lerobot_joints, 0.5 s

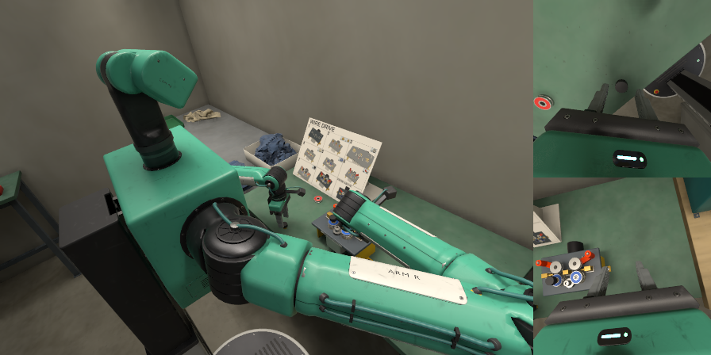R joints 80 57 -101 137 -142 78 88, 492 -215 207, 56 0 -83, 0 -100 0, 50. L joints 30 44 -59 122 -133 96 8, 407 189 49, 0 0 -100, -83 -56 0, 50. Torso joints 778. Base. Camera -4 -575 851, 37 74 -56, 82 -54 -18
{"right_j1.pos": 80.2, "right_j2.pos": 56.6, "right_j3.pos": -100.7, "right_j4.pos": 136.8, "right_j5.pos": -142.4, "right_j6.pos": 78.4, "right_j7.pos": 88.1, "right_grip.pos": 45, "left_j1.pos": 29.8, "left_j2.pos": 43.7, "left_j3.pos": -59.2, "left_j4.pos": 121.8, "left_j5.pos": -132.5, "left_j6.pos": 96.5, "left_j7.pos": 8.1, "left_grip.pos": 46, "t1.pos": 778.0, "forward.pos": 0.0, "left.pos": 0.0, "turn_left.pos": 0.0}

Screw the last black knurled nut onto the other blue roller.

{"right_j1.pos": 79.6, "right_j2.pos": 76.2, "right_j3.pos": -103.4, "right_j4.pos": 137.7, "right_j5.pos": -147.7, "right_j6.pos": 49.5, "right_j7.pos": 62.5, "right_grip.pos": 45, "left_j1.pos": 29.8, "left_j2.pos": 43.6, "left_j3.pos": -59.3, "left_j4.pos": 121.7, "left_j5.pos": -132.5, "left_j6.pos": 96.5, "left_j7.pos": 8.1, "left_grip.pos": 46, "t1.pos": 778.0, "forward.pos": 0.0, "left.pos": 0.1, "turn_left.pos": 0.0}
